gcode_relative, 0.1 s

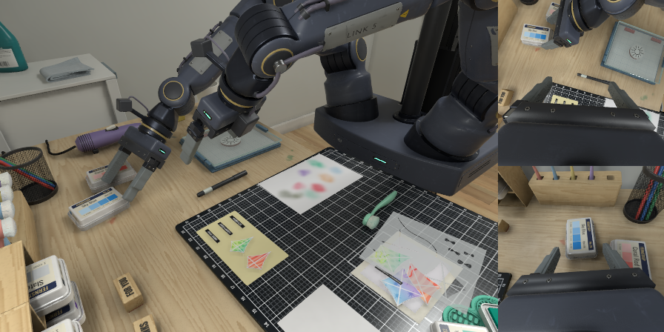R 782 -145 37, 76 15 -63, 20 -98 0, 83. L 626 -9 145, 15 -53 -84, -96 -27 0, 110. Camera 851 445 417, -47 -70 -54, -82 57 -3

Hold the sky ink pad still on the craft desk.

T1 G91 G1 X3.3 Y0.5 Z-5.5
